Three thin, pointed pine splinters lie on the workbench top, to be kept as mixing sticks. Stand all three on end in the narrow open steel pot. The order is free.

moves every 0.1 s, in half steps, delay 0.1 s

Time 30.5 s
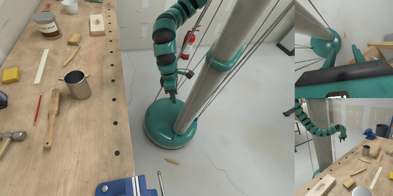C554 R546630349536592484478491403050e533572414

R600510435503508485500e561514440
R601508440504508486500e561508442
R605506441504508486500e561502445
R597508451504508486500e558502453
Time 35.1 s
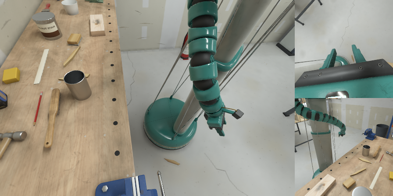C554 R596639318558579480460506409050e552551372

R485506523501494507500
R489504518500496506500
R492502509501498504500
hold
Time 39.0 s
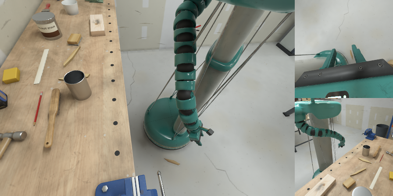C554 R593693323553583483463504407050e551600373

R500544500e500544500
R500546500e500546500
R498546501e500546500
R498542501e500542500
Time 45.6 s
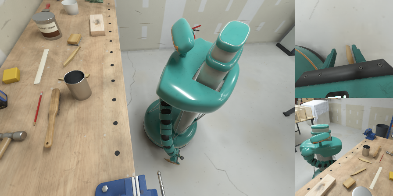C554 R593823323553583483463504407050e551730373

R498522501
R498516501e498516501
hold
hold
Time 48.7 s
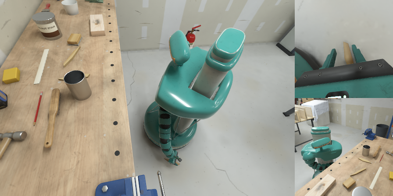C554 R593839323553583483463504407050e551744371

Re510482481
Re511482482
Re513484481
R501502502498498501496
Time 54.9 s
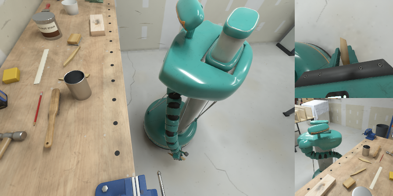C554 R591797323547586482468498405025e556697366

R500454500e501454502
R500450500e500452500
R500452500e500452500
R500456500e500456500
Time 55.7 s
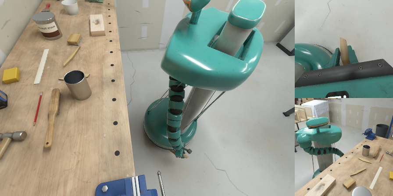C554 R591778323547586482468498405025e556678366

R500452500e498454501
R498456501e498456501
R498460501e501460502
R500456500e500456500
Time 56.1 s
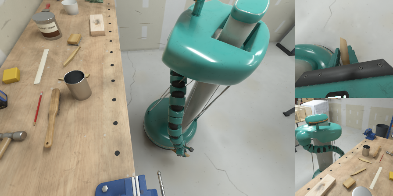C554 R591769323547586482468498405025e556668366

R500456500e500456500
R500458500e501460502
R500458500e501458502
R501456502e501456502
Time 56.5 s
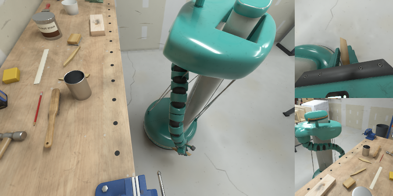C554 R591759323547586482468498405025e556659366

R501456502e501456502
R500460500e501460502
R498466501e501466502
R498472501e500474503
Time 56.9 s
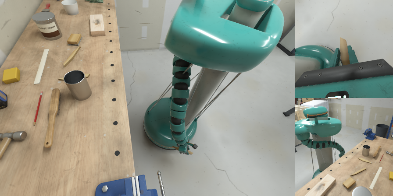C554 R591751323547586482468498405025e557651366

R500478500e500480503
R500484500e500484500
Re500490500
hold
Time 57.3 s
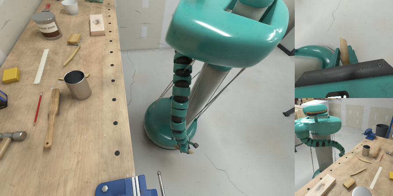C554 R591747323547586482468498405025e557646367

hold
hold
R500494500
R500486500e500486500
R500476500e501476502
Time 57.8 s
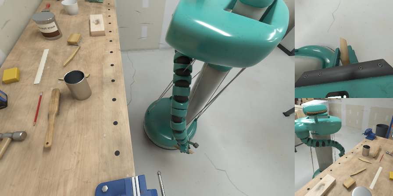C554 R591746323547586482468498405025e557646367

R498466501e501468502
R498458501e501458502
R500450500e500450500
R501442502e499442498
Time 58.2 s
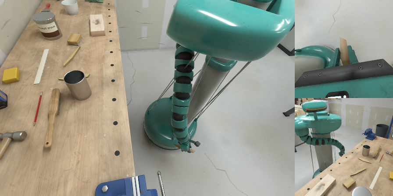C554 R591738323547586482468498405025e557639367

R501442502e499440498
R500450500e500448500
R500456500e500456500
R500460500e500460500
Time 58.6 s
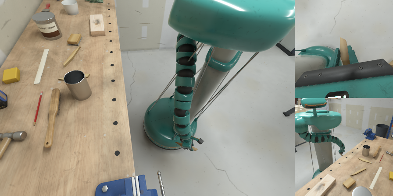C554 R591727323547586482468498405025e556627366

R498464501e500466503
R498458501e500460503
R500452500e500452500
R500456500e502456499
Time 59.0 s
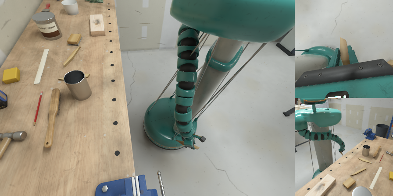C554 R591720323547586482468498405025e556619366

R501460502e501460502
R498458501e501458502
R498456501e500456500
R500454500e500454500
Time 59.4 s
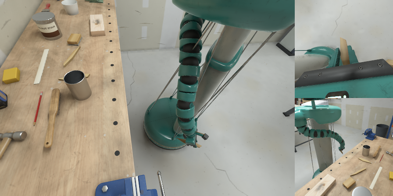C554 R591709323547586482468498405025e556609366

R501460502e501460502
R500458500e501458502
R500454500e500454500
R500458500e500458503
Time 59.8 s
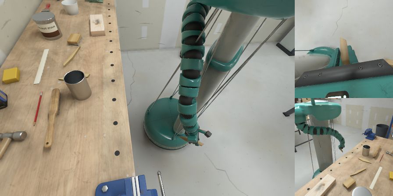C554 R591700323547586482468498405025e557600366

R498462501e500462503
R500466503e501468504
R500472500e503474503
R500484500e503484500
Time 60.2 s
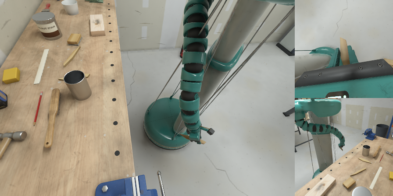C554 R591692323547586482468498405025e556592366

Re502492499
hold
hold
R484482493496502498500
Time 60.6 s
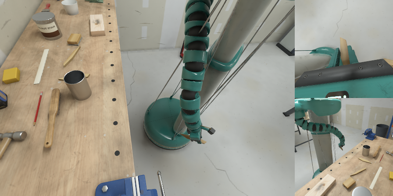C554 R591691323547586482468498405025e557591366

R466466485492502494500
R447446475488502489500
R438430471484502485500
R430414473483504480500
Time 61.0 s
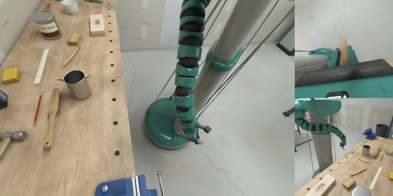C554 R582683318551583476466493406025e550587368

R427406476483504477500
R426400479483504477500
R429396485483502477500
R428396490485504476500
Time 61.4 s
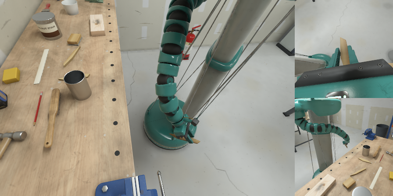C554 R567663313561571464462487409025e532579374

R430396495485504476500
R429394497485506476500
R430392502485506476500
R426394503485508476500
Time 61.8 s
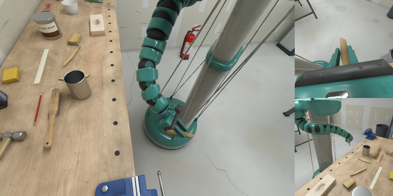C554 R552641312569556455456483412025e516571383

R426394506485508476500
R426396508485510476500
R424398513486512475500
R421402515486514478500
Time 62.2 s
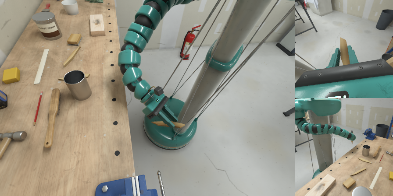C554 R535619314573539444446482418025e503565393

R419404516486514478500
R416408519486516478500
R410412521485520479500
R406414525486522480500
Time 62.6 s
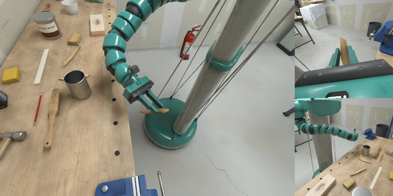C554 R517600317570522432434484426025e493561405

R401416526486524480500
R400424528486526480500
R398430529486530483500
R394438533487532485500
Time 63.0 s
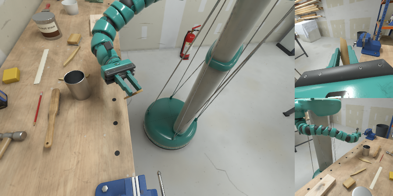C554 R495583323558505419420487442025e485558418

R391444536487534485500
R388454535488538486500
R384460536490540488500
R382466538488542489500
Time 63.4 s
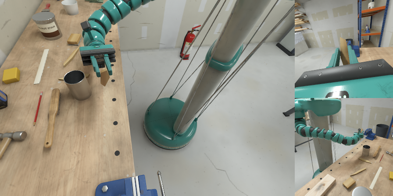C554 R471572331535493407407491466025e481560432

R381474539489542491500
R391482538492540491500
R402490534493536492500
R426494527495530494500
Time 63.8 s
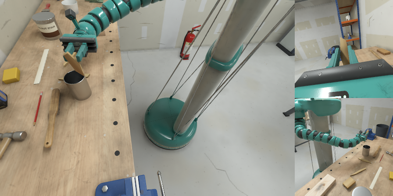C554 R449567339510486402401496491025e480564442

R442498521496524495500
R459500514497518497500
R475502508499512498500
R491500502
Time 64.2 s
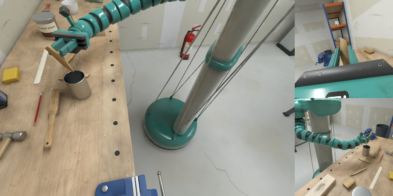C554 R435567344490482402400500510025e481569445

hold
hold
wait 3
R505498496
hold
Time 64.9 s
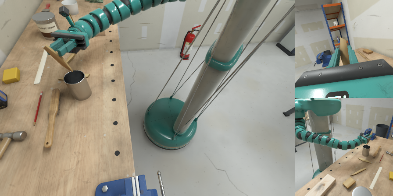C554 R434567344489482402401500511025e481569445

hold
hold
R501516504
R501536507
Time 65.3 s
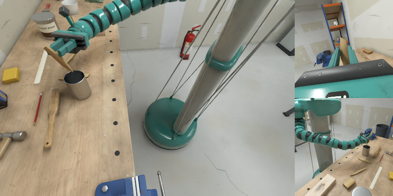C554 R434567344489482402401500511025e481569445

R499556508
R499568511
R500576513
R502576511e501552502
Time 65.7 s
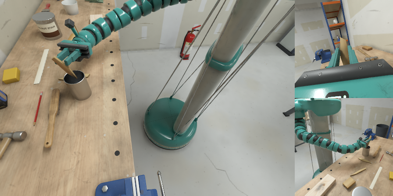C554 R434580346489482402401500511025e481577445

R504564507e502542499
R504548507500500500500e503534500
R504534505e502526499
R503522503e502520499
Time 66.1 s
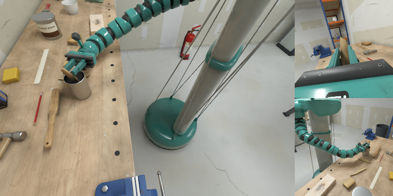C554 R434593348489482402401500511025e482587446

R503510500e499508498
hold
R500498500
hold
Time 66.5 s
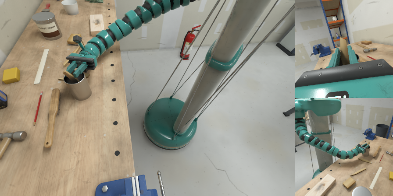C554 R434595348489482402401500511025e482590445

R502498499500500500513
hold
hold
hold
hold
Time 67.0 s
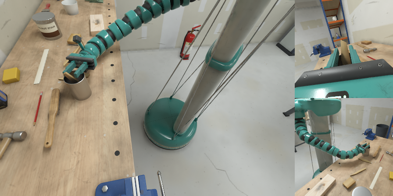C554 R434595348489482402401500511038e482589445

hold
hold
hold
R502486509504494507500
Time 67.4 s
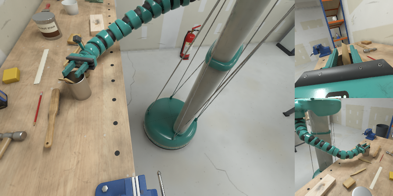C554 R434595348489482402401500511038e482589445

R504474517507486518500
R505468530513480528500
R510470536520474533500
R509482545527472538500
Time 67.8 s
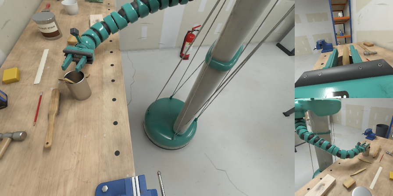C554 R435590353502489401401485500038e477582448

R512492545531472542500
R511504543532474544500
R507516542535478544500
R507524536536478543500
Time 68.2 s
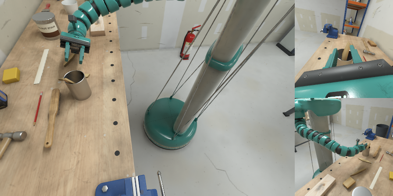C554 R436589362520514403412459476038e468564453

R504526536536478543500
R502530530536478543500
R499528527535478544500
R500528524535476544500e504466480
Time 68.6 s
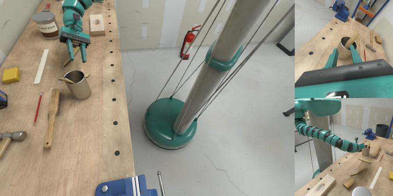C554 R436595370525546415433444451038e466551452

R498530523535476544500
R493530522534476542500
R491528521534474539539
R492526518534472539500
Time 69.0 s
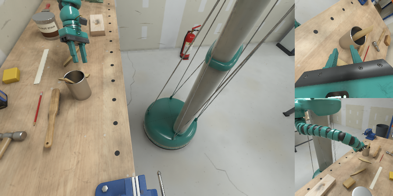C554 R435602375520572434462443427038e468543447

R492524515534470539500
R489522515535468538500
R488522513537468537500
R488522513536468535500
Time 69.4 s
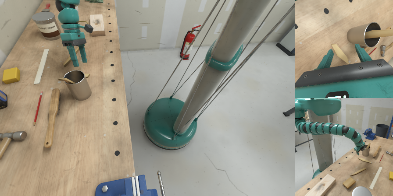C554 R432607378509590458496458409077e471537437

R488522513536468533500
R488518510532468528500
R490514506528472523500
R491510505524478519500
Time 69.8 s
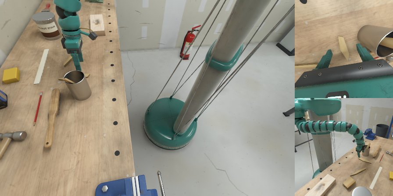C554 R429612381495598482525483405077e475535426

R495508504520482514500
R497506503513488510500
R498502501510494505500
hold
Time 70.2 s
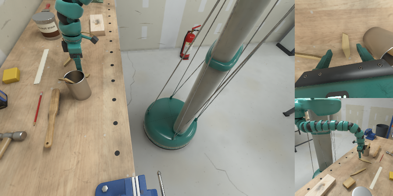C554 R427613381487599493537498407077e478536419

R503500500501498502500
Re500552513
hold
hold
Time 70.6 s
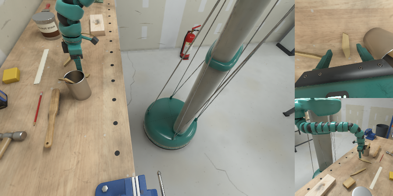C554 R427614381487599494538500408077e478539419

hold
hold
hold
R501498502
hold
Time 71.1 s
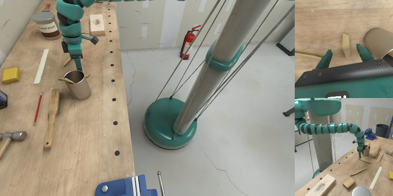C554 R427614381487599494538500408077e479543419

R501500502
hold
R503498500
hold
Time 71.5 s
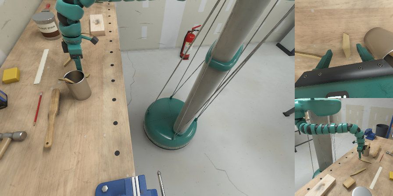C554 R427614382487599494538500408077e479543420

R501506502500500500496
R501522502
R500534500
R499540498500500500496
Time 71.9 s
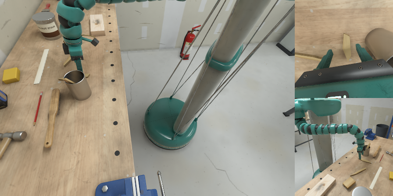C554 R427617382487599494538500408073e478544419

R499540498
R500534500500500503497
R500526500
R501518502500500500500
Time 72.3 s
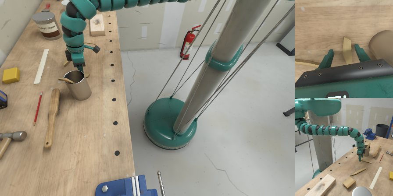C554 R426625382487599494538500408066e478549418

R503510500
R501504502
hold
R503498500500500500496
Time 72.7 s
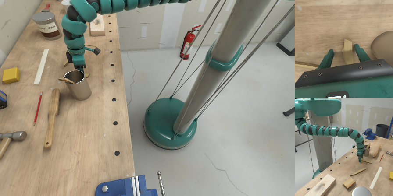C554 R426627382487599494538500408066e478551418

hold
hold
hold
R503500500500500500496
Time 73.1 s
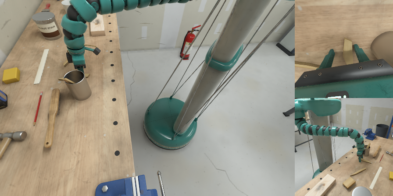C554 R426627382487599494538500408062e478551418

hold
R503498500500500500496
hold
R502498499501500502496
